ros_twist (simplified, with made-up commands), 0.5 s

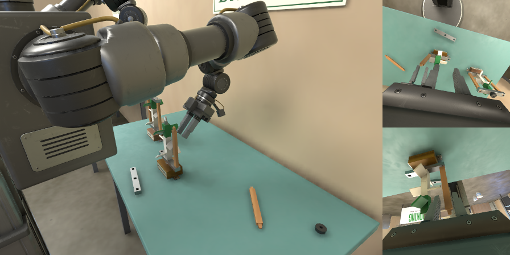R 410 -34 186, -66 10 -75, -15 -99 0, 30. L 331 73 332, 0 0 -100, 15 99 0, 34. Base. Camera -1 -584 531, 57 70 -43, 77 -64 -2

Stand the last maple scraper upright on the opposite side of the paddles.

right_twist: {linear: {x: 0.031, y: -0.004, z: 0.154}, angular: {x: -0.01, y: 0.00, z: 0.00}}
right_gripper: {position: 0.030}
left_twist: {linear: {x: 0.000, y: 0.000, z: 0.000}, angular: {x: 0.00, y: 0.00, z: 0.00}}
left_gripper: {position: 0.034}
cmd_vel: {linear: {x: 0.000, y: 0.000}, angular: {z: 0.000}}
